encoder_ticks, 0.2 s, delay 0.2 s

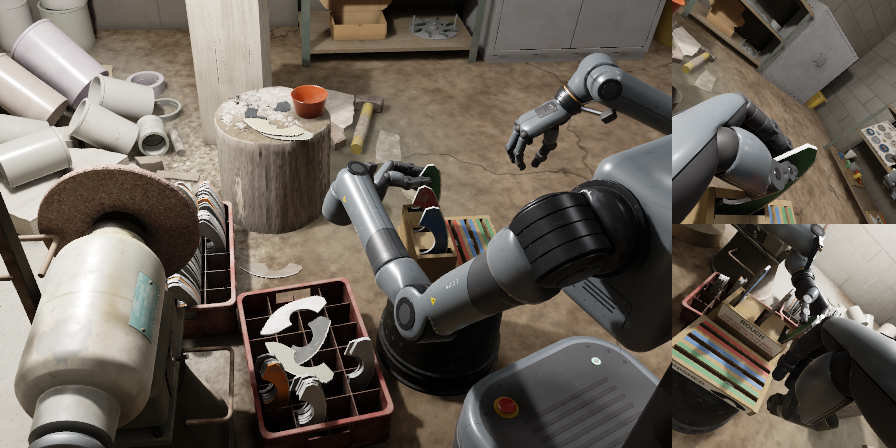R joints 18 55 -18 128 75 -75 -17, 480 -153 527, 1 0 -100, 39 92 0, 15, tips 16 31 124, 25 62 124, 6 62 124, -13 40 67. L joints 24 15 -7 77 94 -69 12, 590 31 471, -40 -91 -14, -92 39 9, 0, tips 16 -38 123, 24 -53 124, 6 -53 124, -13 -49 121. Torso joints 233. Base. Camera -305 760 1302, 66 -38 -65, -48 -88 2
2250,2672,1842,3510,2899,1190,1853,15,16,31,124,25,62,124,6,62,124,-13,40,67,2318,2222,1974,2924,3119,1268,2187,0,16,-38,123,24,-53,124,6,-53,124,-13,-49,121,233,0,0,2048

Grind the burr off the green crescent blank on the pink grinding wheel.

2250,2672,1842,3510,2899,1190,1853,15,17,30,123,25,62,124,6,62,124,-13,40,67,2331,2254,1980,3036,3104,1264,2317,0,22,-72,105,22,-33,114,6,-44,119,-13,-44,119,233,0,0,2048
